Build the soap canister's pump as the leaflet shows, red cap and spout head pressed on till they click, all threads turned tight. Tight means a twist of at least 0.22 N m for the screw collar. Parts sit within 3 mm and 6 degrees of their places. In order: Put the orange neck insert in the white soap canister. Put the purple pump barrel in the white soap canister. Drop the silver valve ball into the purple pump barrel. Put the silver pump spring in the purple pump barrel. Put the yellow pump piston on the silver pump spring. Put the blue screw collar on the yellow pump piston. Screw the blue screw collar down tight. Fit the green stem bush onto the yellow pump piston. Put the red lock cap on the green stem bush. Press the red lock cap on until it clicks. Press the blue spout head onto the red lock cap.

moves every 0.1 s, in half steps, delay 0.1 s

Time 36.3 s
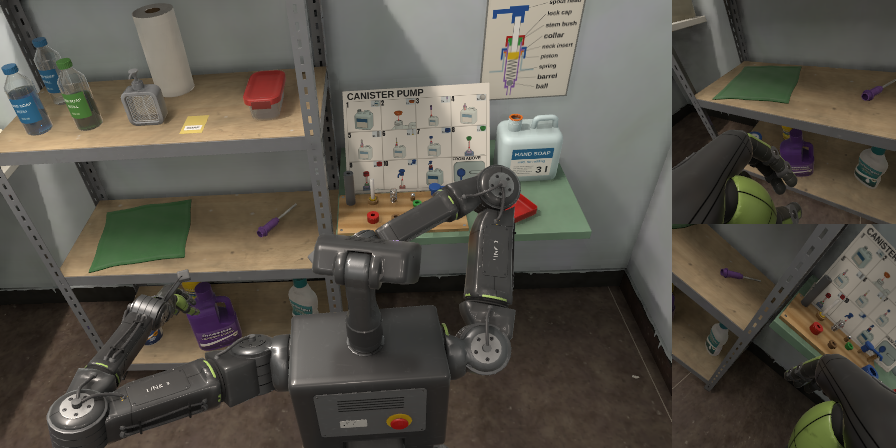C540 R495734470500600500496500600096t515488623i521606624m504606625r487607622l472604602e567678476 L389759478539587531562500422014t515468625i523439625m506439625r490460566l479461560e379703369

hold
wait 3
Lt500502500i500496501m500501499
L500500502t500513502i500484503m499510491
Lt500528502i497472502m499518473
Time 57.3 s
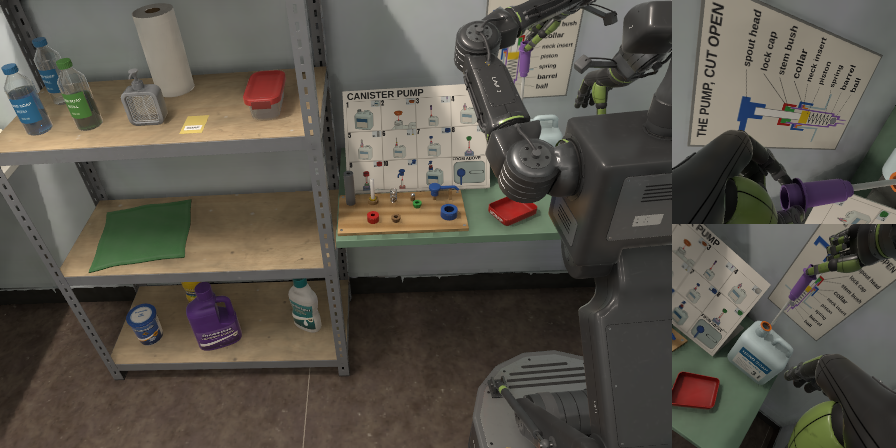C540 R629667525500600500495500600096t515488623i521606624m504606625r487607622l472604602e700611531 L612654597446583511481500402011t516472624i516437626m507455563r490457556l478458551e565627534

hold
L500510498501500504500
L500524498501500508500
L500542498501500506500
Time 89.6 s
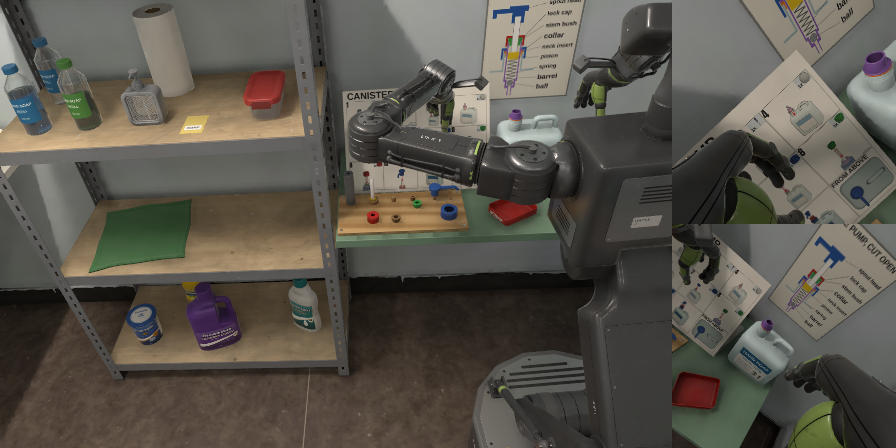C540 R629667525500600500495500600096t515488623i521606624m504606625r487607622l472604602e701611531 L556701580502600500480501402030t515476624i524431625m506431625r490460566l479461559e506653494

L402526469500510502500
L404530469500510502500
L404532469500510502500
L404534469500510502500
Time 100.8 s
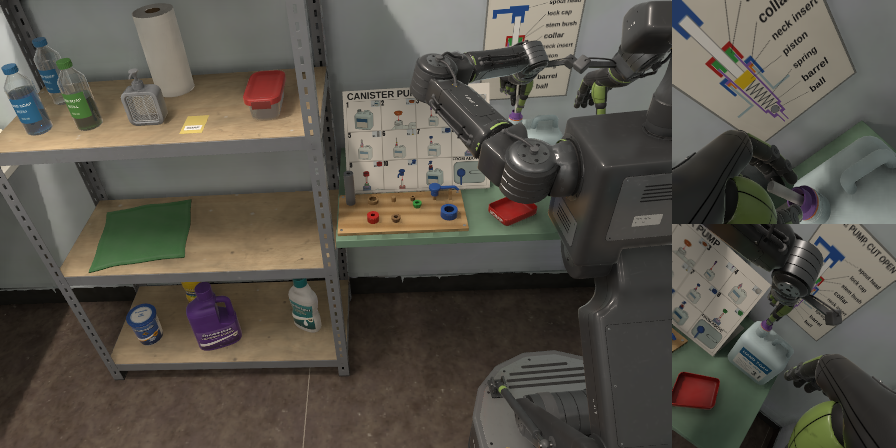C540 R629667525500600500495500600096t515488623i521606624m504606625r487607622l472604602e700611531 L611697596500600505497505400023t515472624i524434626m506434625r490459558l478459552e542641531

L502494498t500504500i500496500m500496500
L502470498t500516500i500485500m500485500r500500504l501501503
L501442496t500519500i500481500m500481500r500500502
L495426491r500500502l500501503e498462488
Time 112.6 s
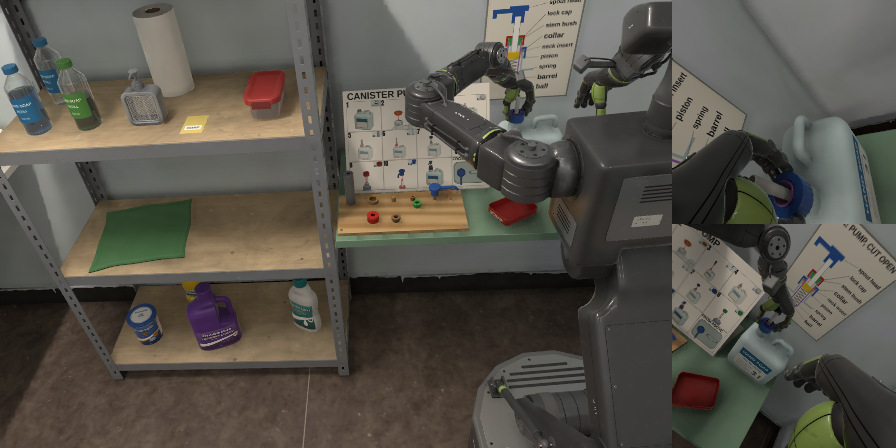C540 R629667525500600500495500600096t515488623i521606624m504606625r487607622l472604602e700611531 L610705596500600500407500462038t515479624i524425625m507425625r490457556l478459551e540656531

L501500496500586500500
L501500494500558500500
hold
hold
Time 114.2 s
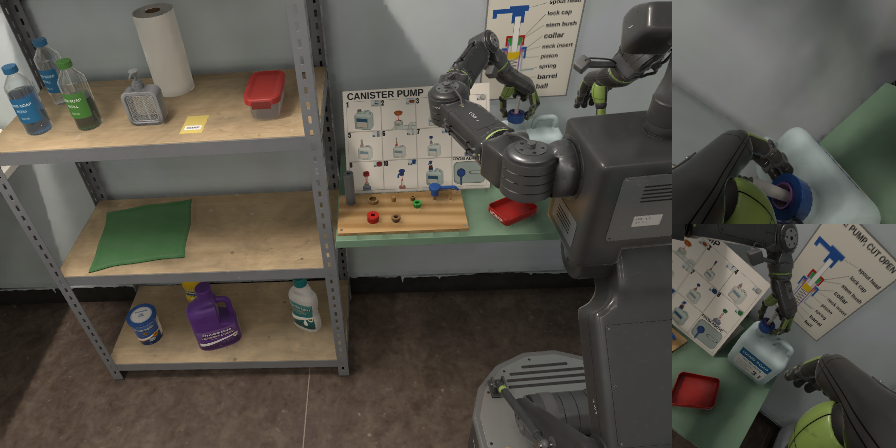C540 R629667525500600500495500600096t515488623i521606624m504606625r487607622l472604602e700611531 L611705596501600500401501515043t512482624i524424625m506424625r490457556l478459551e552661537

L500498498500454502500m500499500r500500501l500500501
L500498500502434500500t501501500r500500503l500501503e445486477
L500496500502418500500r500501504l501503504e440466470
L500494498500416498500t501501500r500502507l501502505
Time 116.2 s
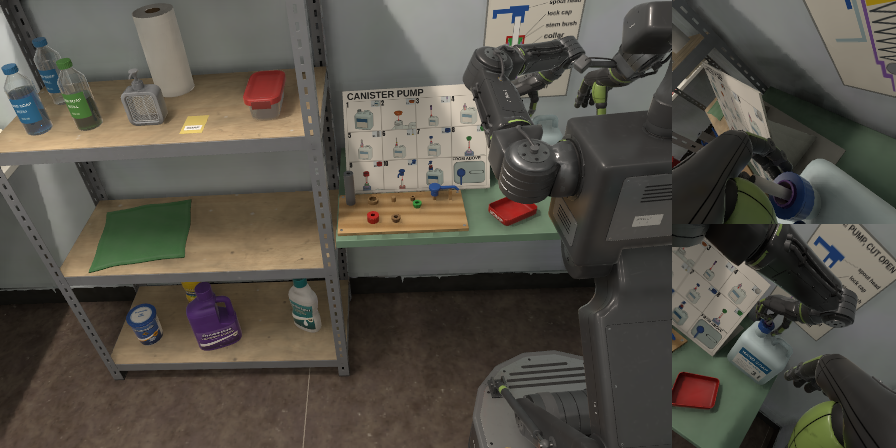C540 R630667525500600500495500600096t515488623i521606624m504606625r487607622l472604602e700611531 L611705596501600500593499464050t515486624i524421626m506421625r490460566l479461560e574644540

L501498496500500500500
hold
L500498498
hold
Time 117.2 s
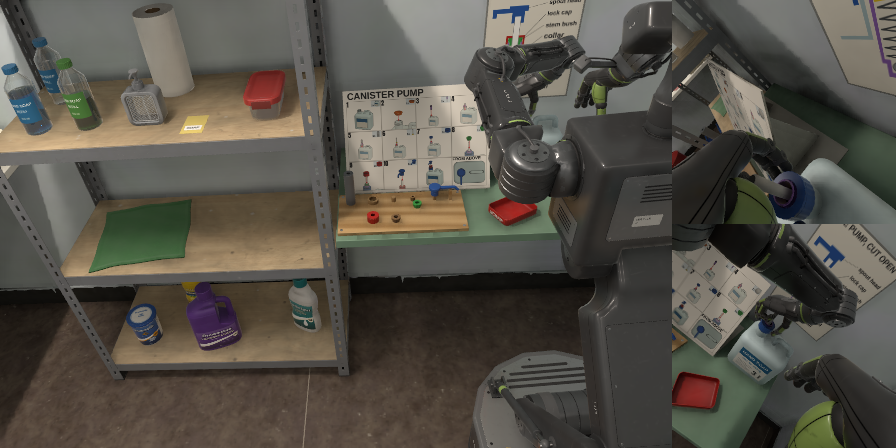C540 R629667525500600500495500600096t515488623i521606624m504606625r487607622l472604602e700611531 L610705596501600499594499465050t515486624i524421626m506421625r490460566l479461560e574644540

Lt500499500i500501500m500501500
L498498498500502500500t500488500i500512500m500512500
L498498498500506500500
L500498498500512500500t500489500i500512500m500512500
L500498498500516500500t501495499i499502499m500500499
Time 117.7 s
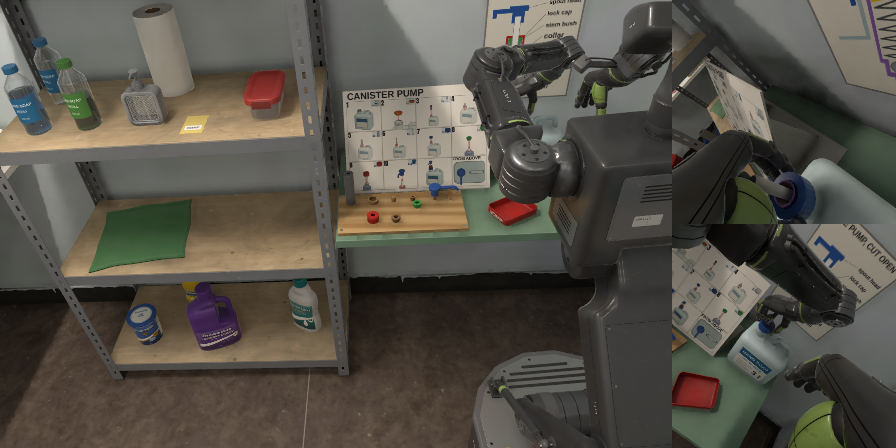C540 R629667525500600500495500600096t515488623i521606624m504606625r487607622l472604602e700611531 L610705596500600499593499462040t515482625i524427626m506428626r490460566l479461560e574644540

L500498498500524500500t501487497i499505498m500503497r500500498l500499498
L500498498500534500500t502479495i498508497m499506496r500500497l501500497
L500498498502554500500i499510497m500508497l501500497
L500496500502576500500t501479495i499513497m500510497r500500497l501499497
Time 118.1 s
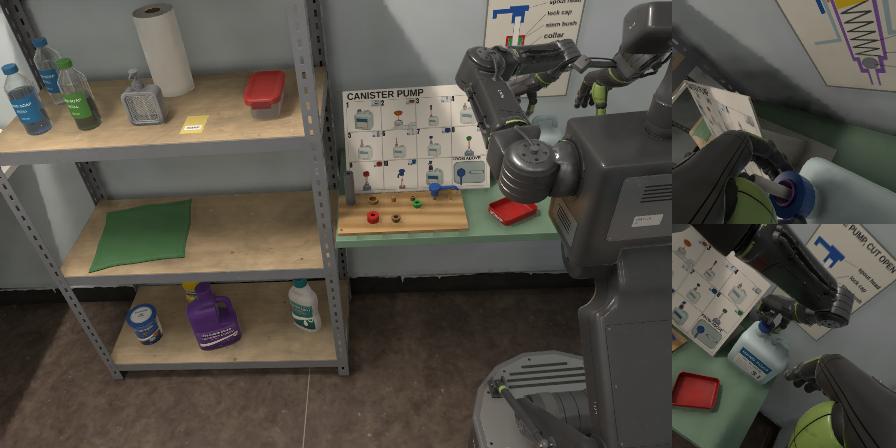C540 R629667525500600500495500600096t515488623i521606624m504606625r487607622l472604602e700611531 L610705596500600499582499443039t515480624i524426625m506427625r490460563l479461557e569643540

L498496500500590500500r500500497l501500497
L500496498500594498500l500500498
L500496498502594498500i498512498r500500497l500500498
L501496496502594500500
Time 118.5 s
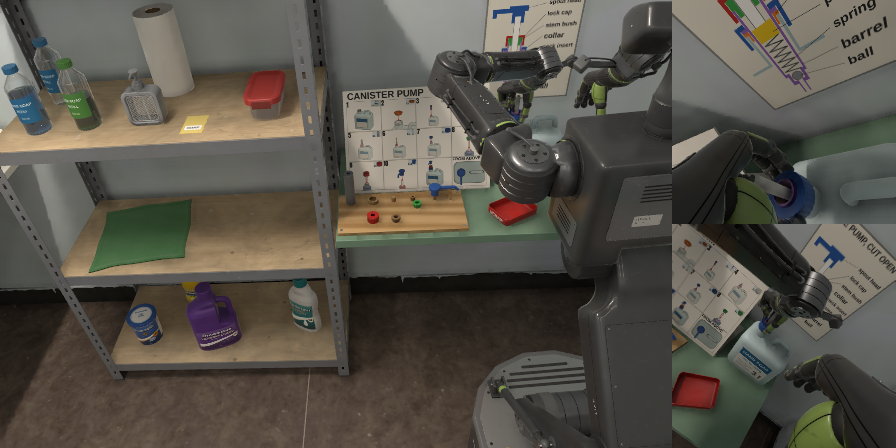C540 R629667525500600500495500600096t515488623i521606624m504606625r487607622l472604602e700611531 L610705596500600499529499404038t515480624i524426625m506427625r490460560l479461554e553642536

L503496496500594500500r500499497l500499498
L503498496500596500500
L501498496500596500500
L501498496500594500500t501481496r499499499l500499499
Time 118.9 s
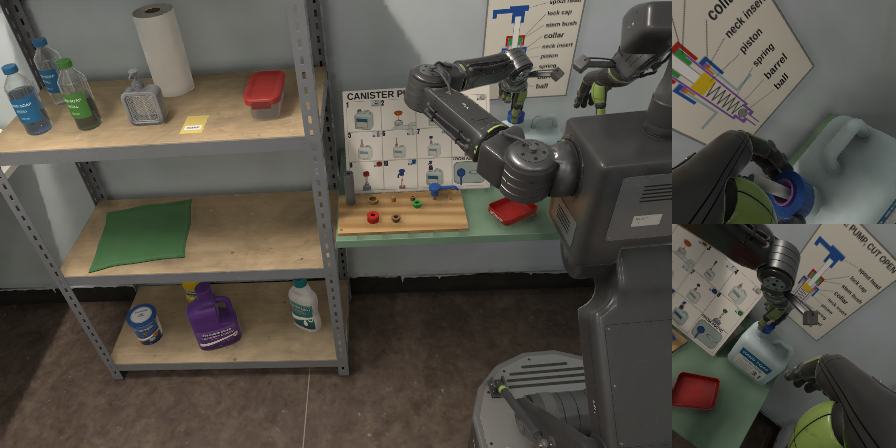C540 R629667525500600500495500600096t515488623i521606624m504606625r487607622l472604602e700611531 L610705596499600500460499408038t515479624i524425626m506427625r491459557l479460552e539646530

L501498496500594500500
L501498494498594500500
L501498496498596500500i499514497m500511497r500499499l500499499
L501498496498596500500
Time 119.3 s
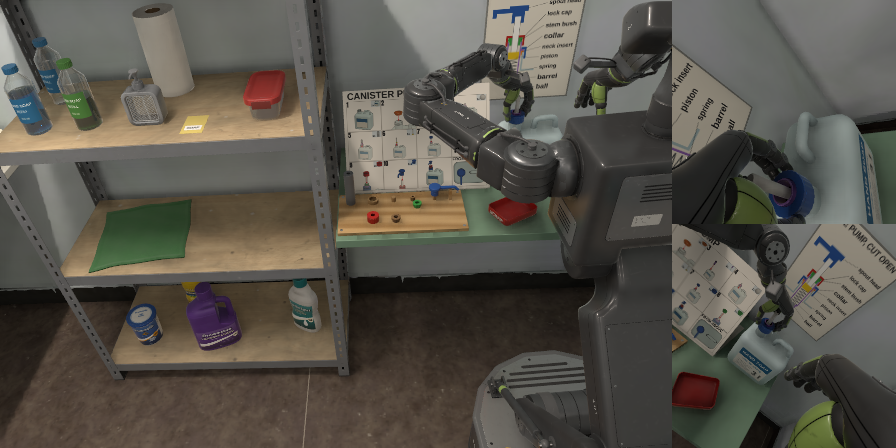C540 R629667525500600500495500600096t515488623i521606624m504606625r487607622l472604602e700611531 L610705597499600501411499455038t515479624i524425626m506426625r490458557l478459552e538654530

L501498494498596500500
L501498494498584500500
L501498494498550500500
hold
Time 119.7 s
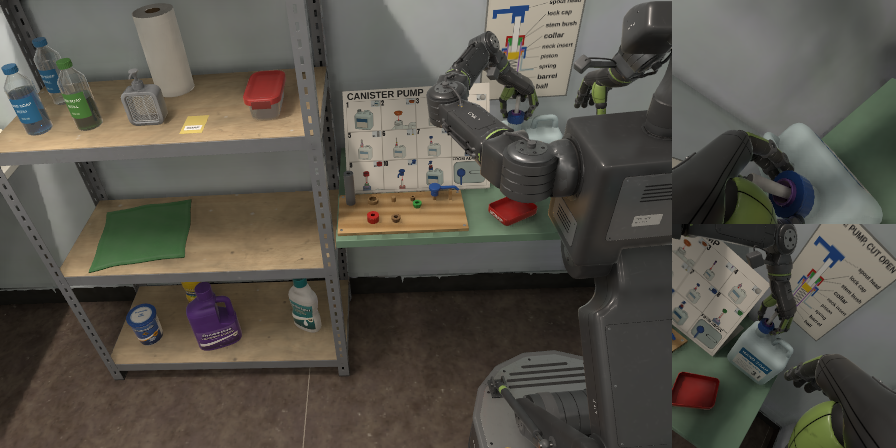C540 R629667525500600500495500600096t515488623i521606624m504606625r487607622l472604602e700611531 L611706597500600501401500517038t514480624i524426625m506427625r490458556l478458551e552660537

hold
hold
L498498498500500500500
Lt504480496r500499500
hold
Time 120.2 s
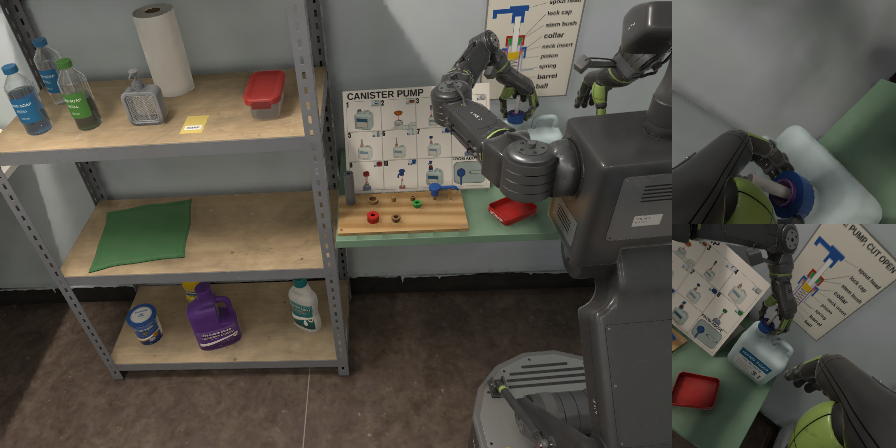C540 R629667525500600500495500600096t515488623i521606624m504606625r487607622l472604602e700611531 L611705597500600502402500520038t514480624i525426625m506427625r490458556l478458551e555660538

hold
L499498494498496502500t502485497i498510498m500508498
L499498494498490502500t501495499i499503499m500503499
L499498494498486500500t500501500i500499500m500499500
L499498494498480500500t501503500i500497500m500497500
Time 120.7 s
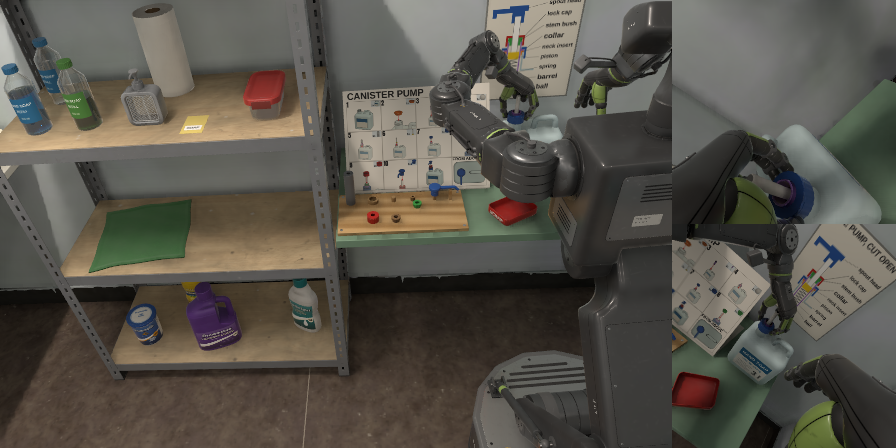C540 R629667525500600500495500600096t515488623i521606624m504606625r487607622l472604602e700611531 L611705597500600501401499516040t513480624i524425625m506426626r490457556l478458551e554660538

L499498496498470500500t501505500i500495500m500495500
L499498496500458500500t502506500i500495500m500495500r500502503l500502503
L500498498500438500500t501504500i500498500r500501503l500501503
Re502500500 L500496498500420498500t501501500m500499500r500502507l501502506e442470473
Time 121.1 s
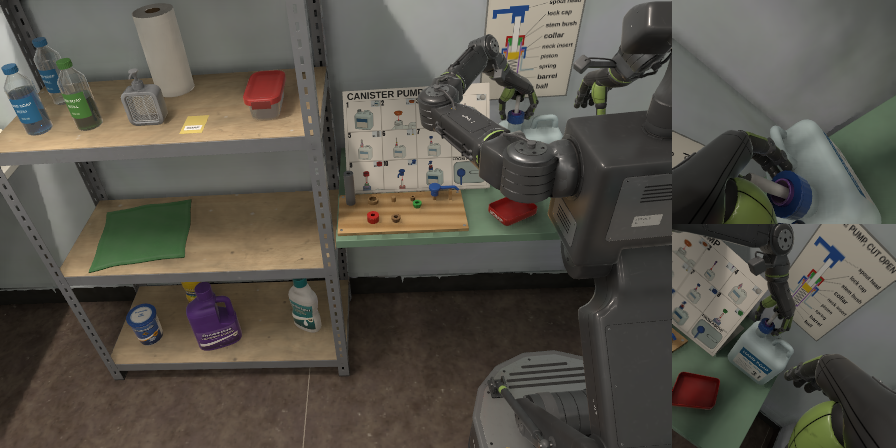C540 R629667525500600500495500600096t515488623i521606624m504606625r487607622l472604602e700611531 L610706596499600500401499490050t514486624i524420625m506420626r490458557l478459552e547661535

L502496498500416498500r500500504l501501503
L503496496500420498500r500501503
L503498496500426498500r500500502l500500502e484458487
L502498498500426498500
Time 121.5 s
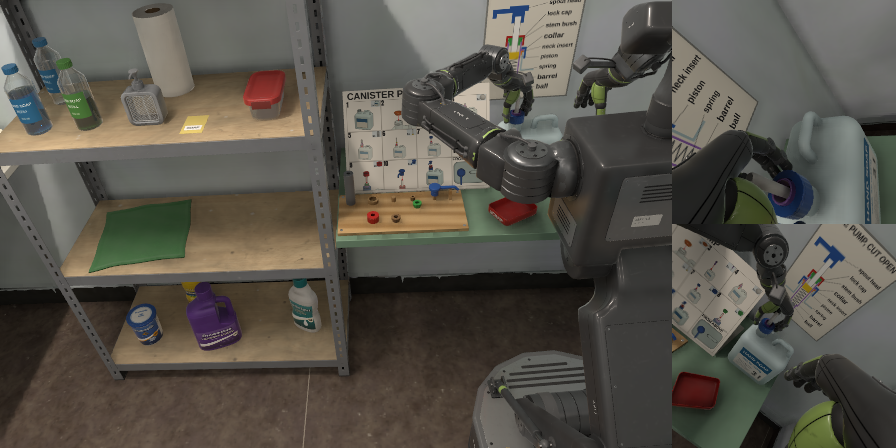C540 R629667525500600500495500600096t515488623i521606624m504606625r487607622l472604602e700610531 L610706596500600500424500435051t515486624i524421625m506420626r490459562l479460556e537654530

L504496499498426498500r500500502e514452502
L504496499498422498500r500500502l500500502
L502496498500416500500
L502500498500408500500i499500500
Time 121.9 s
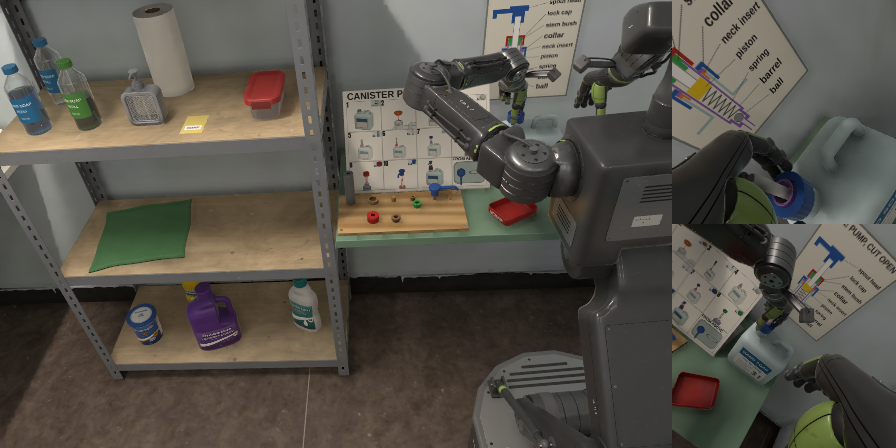C540 R629667525500600500495500600096t515488623i521606624m504606625r487607622l472604602e700610531 L610706596501600500470500405051t515486624i524421625m506420626r490459565l478460559e539644530

L502498498500400500500l501501501e568484529
L502498498500396500500
L502496498500394500500e590494530
L501498496498394500500
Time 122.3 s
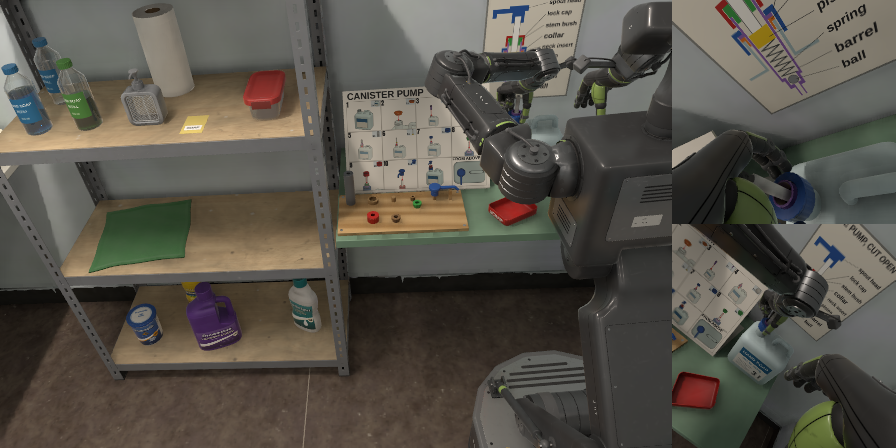C540 R629667525500600500495500600096t515488623i521606624m504606625r487607622l472604602e700611531 L610705596501600501542500409051t515486624i523420625m506420626r490459566l479461560e552641535

L501498496498394500500
L503500496498400500500e595522517
L503500494498434500500
L501500494498474500500
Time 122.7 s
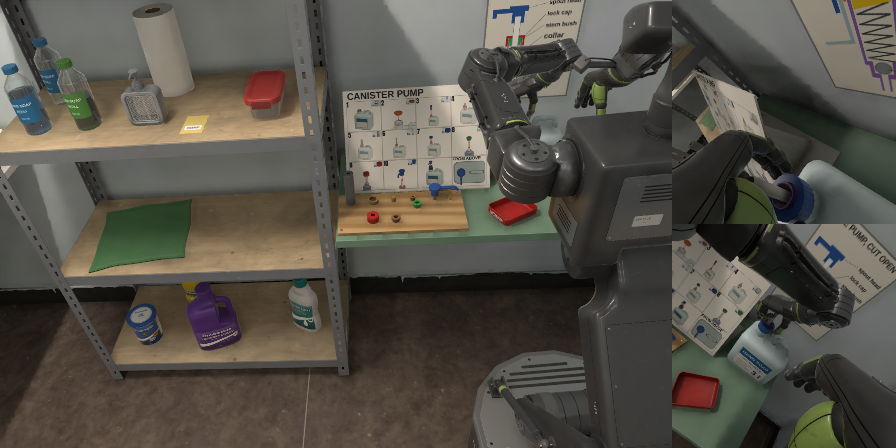C540 R629667525500600500495500600096t515488623i521606624m504606625r487607622l472604602e700610531 L610705597501600501592500460051t515486624i523420625m506420626r490459566l479461560e571644540

hold
hold
hold
hold
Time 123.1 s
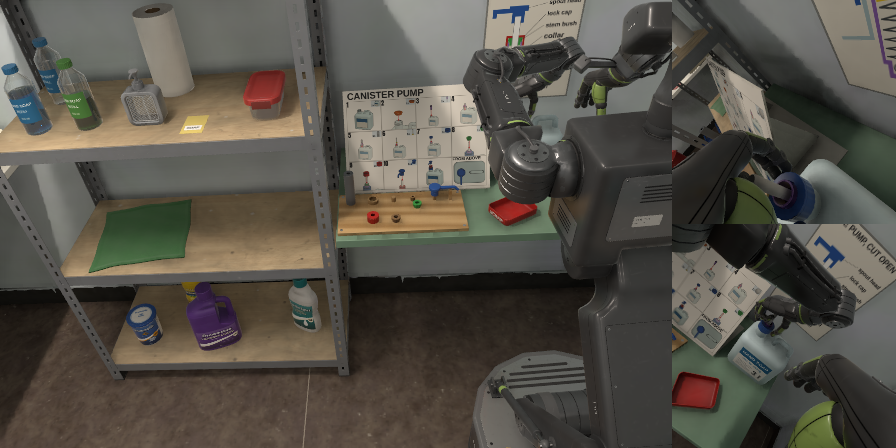C540 R629667525500600500495500600096t515488623i521606624m504606625r487607622l472604602e700610531 L610705596501600501594500465051t515486624i523420625m506420626r490459566l479461560e574645540

L502498498
hold
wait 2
L500498498t500489500i500511500m500511500
L500498498500504500500t500488500i500512500m500513500
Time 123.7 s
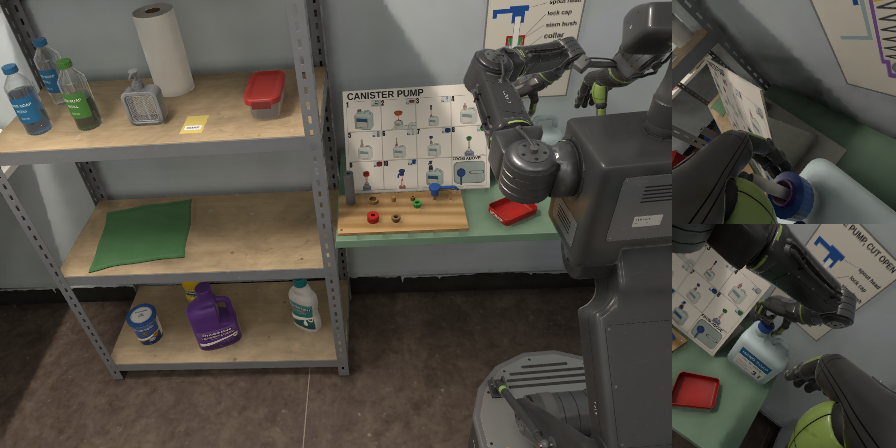C540 R629667525500600500495500600096t515488623i521606624m504606625r487607622l472604602e700611531 L611706596501600501594499465051t515486624i523420625m506420626r490459566l479461560e574645540

L500498498500510502500t500489500i500512500m500513500
L500498498500516500500t500497499i500502499m500501498l500500499
L502500498500524500500t501488497i499504498m500504497r500500498l500500498
L502498498500532500500t502480495i499508497m500507496r500500497l500500497
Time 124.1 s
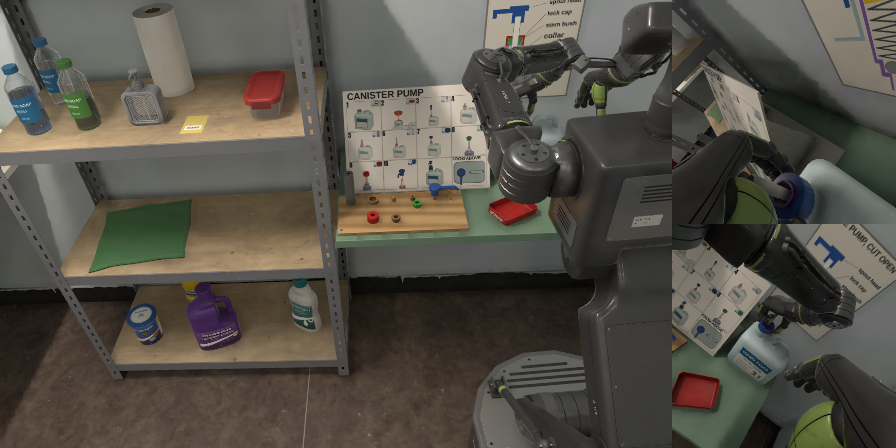C540 R629667525500600500495500600096t515488623i521606624m504606625r487607622l472604602e700611531 L610705596500600500591500459040t515482625i524427626m506427627r490459566l479461560e573644540

L500496498500548500500t502480496i499510498m499509497l501500497
L498496500502572500500t501481496i499512498m499511497r500500497
L498496500502590500500t501481496r500500497l501499497
L500496498502594500500m500510497
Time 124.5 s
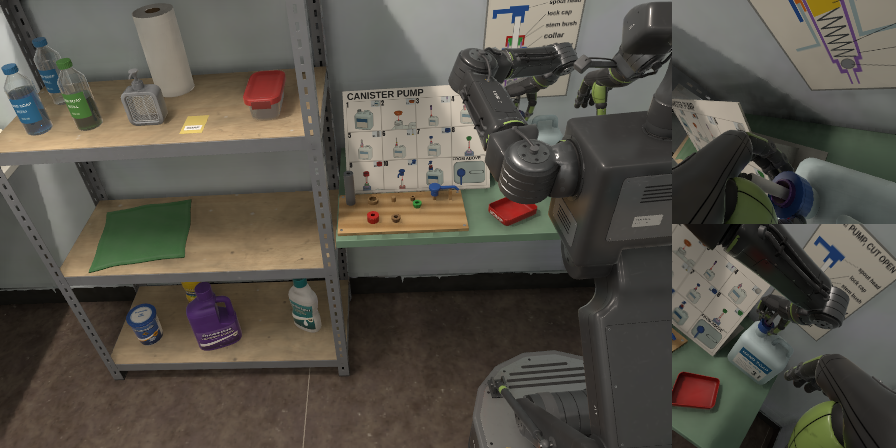C540 R629667525500600500495500600096t515488623i521606624m504606625r487607622l472604602e700611531 L610706596500600500570500429039t515480624i523426625m506426625r490459562l479461557e563643539

L500496498500594500500r500500497l500500498
L500498498500596500500l500500498
L500498498502596500500r500499497l500500498
L501498496502594500500
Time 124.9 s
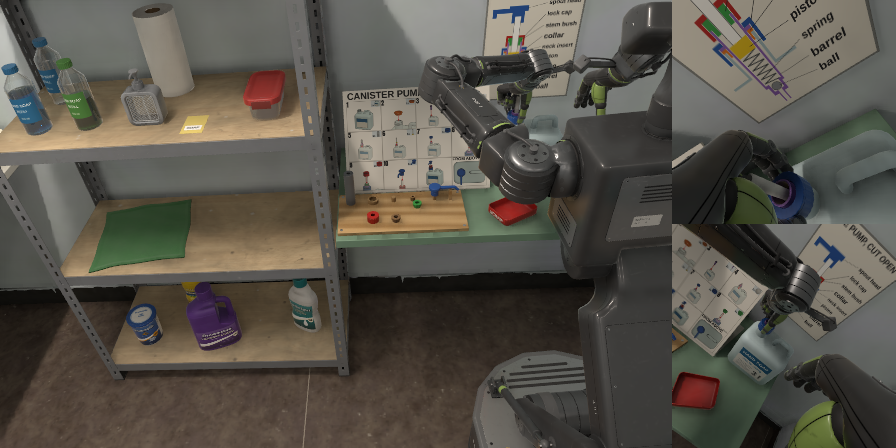C540 R629667525500600500495500600096t515488623i521606624m504606625r487607622l472604602e700611531 L610706596500600500507500400039t515480624i523426625m506427625r491460559l479461554e546644533

L501498496500594500500
L501498496500594502500r499499499l500499499
L500498498500594502500
L500498498500594500500
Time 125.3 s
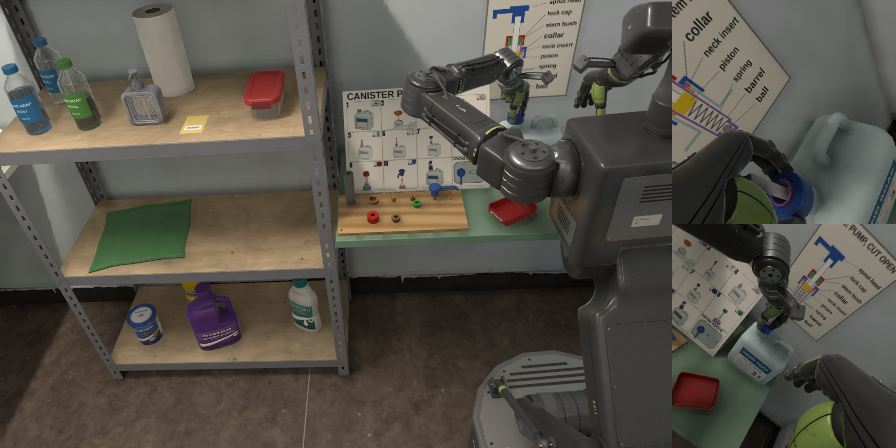C540 R629667525500600500495500600096t515488623i521606624m504606625r487607622l472604602e700611531 L610706596499600500441500420039t515480624i523426625m506426625r490459557l479460552e537649529

L500498498498596500500t500481496r500499499l500499499
L500498498498596500500
L501498496498596500500
L501498496498590500500
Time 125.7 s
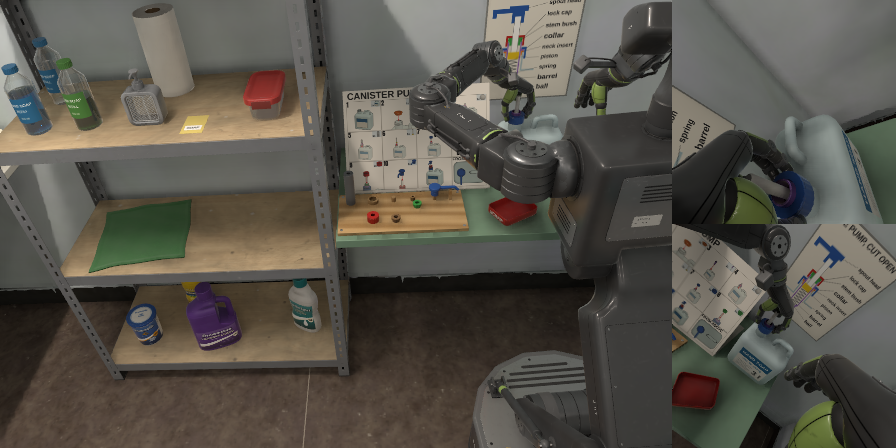C540 R629667525500600500495500600096t515488623i521606624m504606625r487607622l472604602e700610531 L610706597499600501403499477039t516480624i524426625m506427625r490457556l478459551e543659533

L501498494498558500500
hold
hold
hold
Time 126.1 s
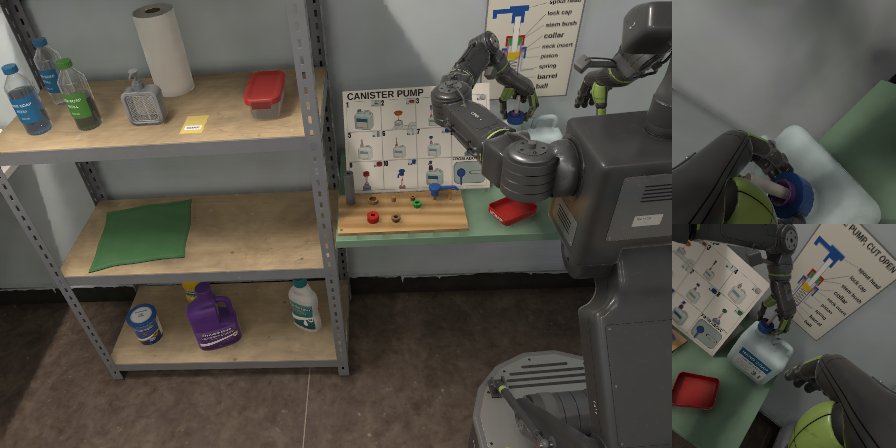C540 R629667525500600500495500600096t515488623i521606624m504606625r487607622l472604602e700610531 L611706597500600501402500520039t515480624i524426625m506426625r490457556l478459551e554661538

L499498496500496500500t500490498i500506499m500505499
L501498496500492500500t501500500i501500500m500501500
L501498496500488500500t501502500i500498500m500498500
L499498496500482500500t501504500i500496500m500496500
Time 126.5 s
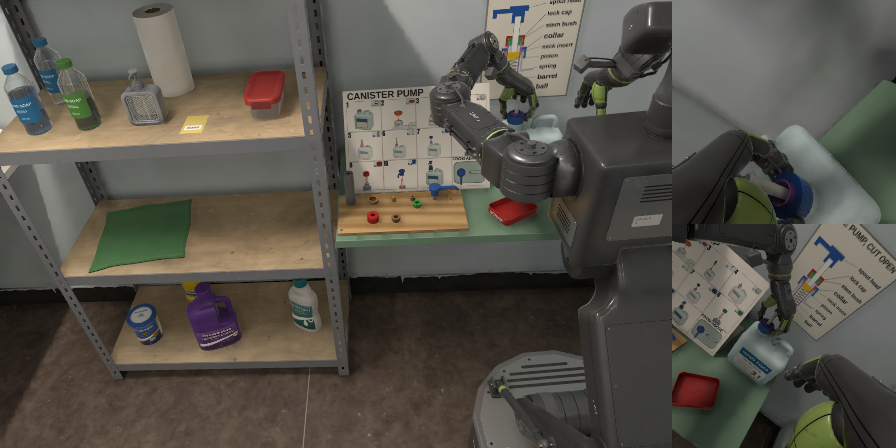C540 R629667525500600500495500600096t515488623i521606624m504606625r487607622l472604602e700610531 L611706596500600501401500517040t514481624i524426625m506426626r490457556l478459551e553661537

L498498498500472500500t501505500i499494500m500495500r500501502l500501501
L500498498500458500500t501504500i500496500m500496499r500503503l500502505e460490486
L502498498500438500500t500502500i500499500m500498500r500502506l500501504
L500496498500420500500r500501504e443470473
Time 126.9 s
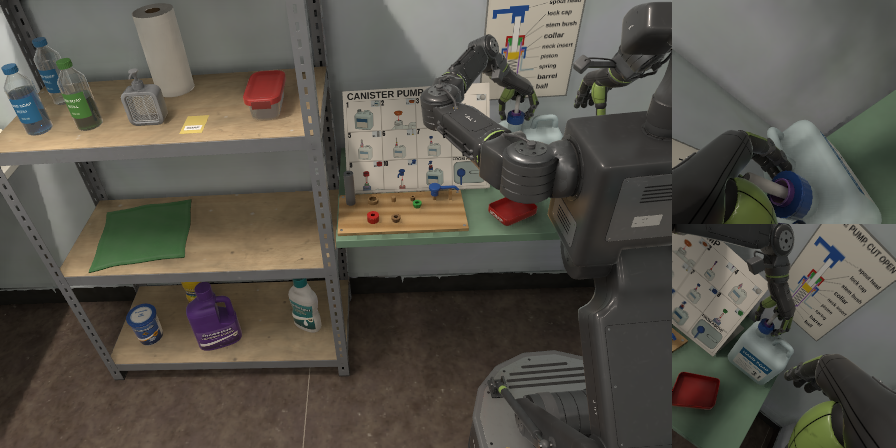C540 R629667525500600500495500600096t515488623i521606624m504606625r487607622l472604602e700611531 L610706596500600501400500496050t515486624i524420626m506421626r490459558l478460552e547660535

L500494498500416498500m500501500r500500503l501500502
L502496498500420498500r500500502
L503498496500424498500r500500502e487456490
L504496499500426498500r500500502l500500502e503448496
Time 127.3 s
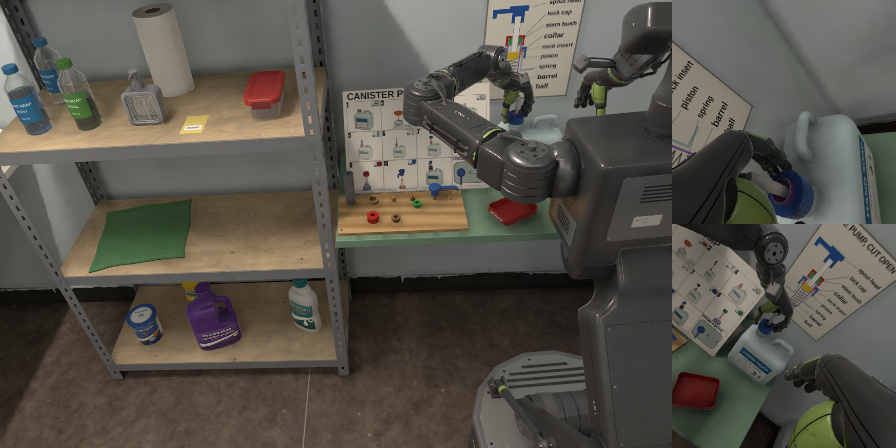C540 R629667525500600500495500600096t515488623i521606624m504606625r487607622l472604602e700611531 L610706596499600500419499441051t515486624i524421626m506421625r490460562l479460556e537653530

L504496499500426498500r500500502e516450502
L503498496500422500500r500500502l500500502
L500496498500414500500r500500502e540470516
L502498498500408498500l500500501
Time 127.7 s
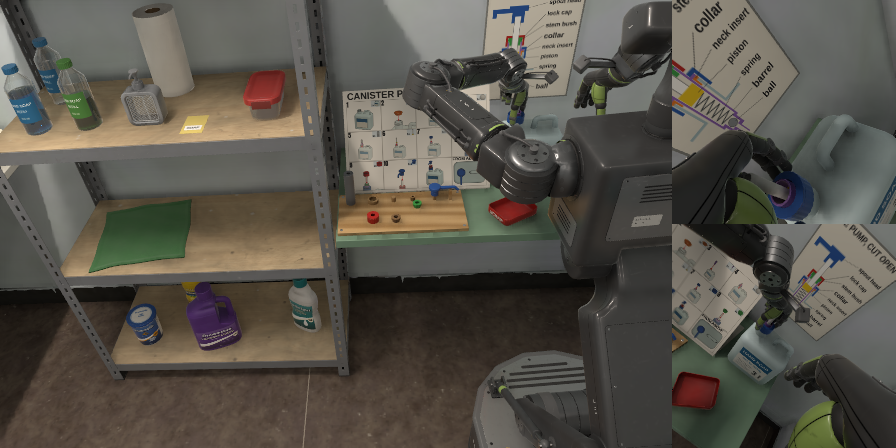C540 R629667525500600500495500600096t515488623i521606624m504606625r487607622l472604602e700611531 L610706596500600500463500407050t515486624i524421626m506421625r490460565l478460558e539643530

L502498498500402500500e570486529
L502498498498396500500
L502496500498394500500e594496531
L502498498498394500500
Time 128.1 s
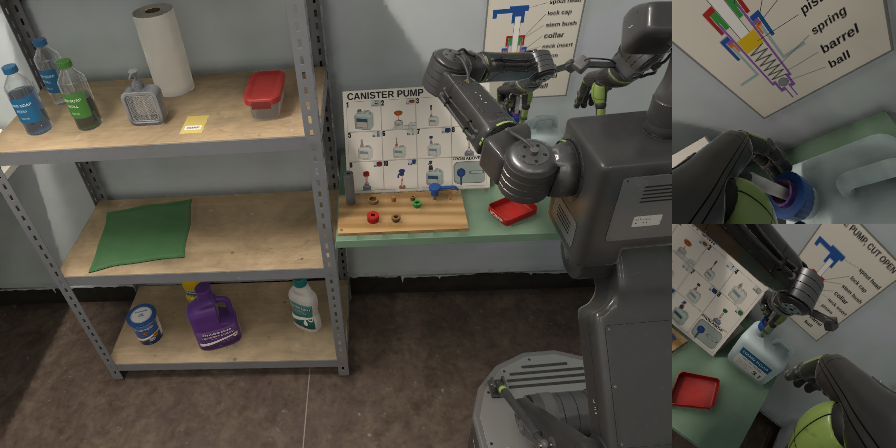C540 R629667525500600500495500600096t515488623i521606624m504606625r487607622l472604602e700611531 L610706596501600500533500406050t515486624i524421626m506421625r490460566l478460559e552640535

L503498496500394502500
L501500494498398502500
L501500494498434500500e565518510
L501500494498474500500
